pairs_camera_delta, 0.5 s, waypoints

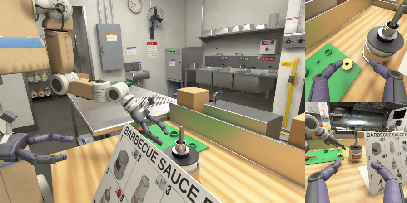R -230 120 464, 96 9 25, 22 26 -94, 75, tips 0 -46 146, 0 45 146. L 36 131 668, 71 71 -2, -31 29 -91, 66, tips 0 42 146, 0 -41 147. Camera 436, -5 -96 -28

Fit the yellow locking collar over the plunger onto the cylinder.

R: position x=+0 y=+0 z=+0 grip=+1 thumb thumb_x=+0 thumb_y=+0 thumb_z=+0 index index_x=+0 index_y=+0 index_z=+0 | L: position x=+3 y=+43 z=+56 rotation rx=-0.7 ry=-4.8 rz=-0.3 grip=+1 thumb thumb_x=+0 thumb_y=+0 thumb_z=+0 index index_x=+0 index_y=-1 index_z=+0
